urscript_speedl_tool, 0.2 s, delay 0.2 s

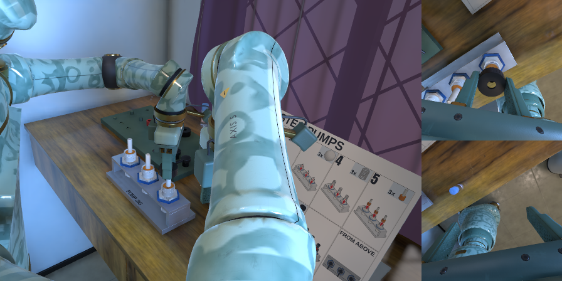R 46 331 359, 0 100 0, 39 0 -92, 110. L -58 469 677, 0 100 0, -7 0 -100, 41. Base. Camera 614, 4 50 87, 100 -8 0

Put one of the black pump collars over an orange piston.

speedl(in_tool([0.000, 0.000, 0.000, 0.00, 0.00, 0.00]), a=5) # right
rq_move(0) # right
speedl(in_tool([0.001, 0.000, 0.023, 0.00, 0.00, 0.00]), a=5) # left
rq_move(184) # left
set_base([0.000, 0.000, 0.00])
